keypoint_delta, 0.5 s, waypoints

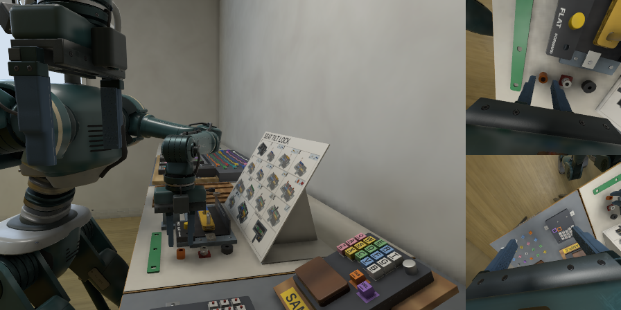R -157 35 304, 0 100 0, 9 0 100, 110. L -116 289 626, 0 100 -1, 97 0 23, 32. Base. Camera 332, 0 15 99, 100 -1 0

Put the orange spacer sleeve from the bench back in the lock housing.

L500528500499501499499501500
